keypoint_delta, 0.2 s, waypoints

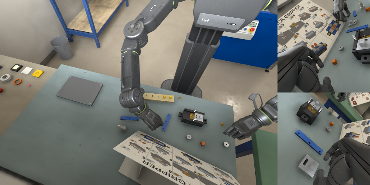R 57 641 243, 0 100 0, 89 0 -45, 13, tips 14 21 90, 14 57 92, 5 37 62, -8 34 55, -18 33 50. L 368 597 188, -21 98 -6, 87 22 44, 13, tips 14 -21 91, 14 -58 91, 5 -37 63, -8 -34 55, -18 -33 50. Base. Camera 677, -1 84 54, 100 1 0

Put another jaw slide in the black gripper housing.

R503512505504500499496500503t500501500i500499500m500500500r500499499l500500500 L501501499499499501499499501t500501500i500501500m500500500r500500500l500500499 B500500500
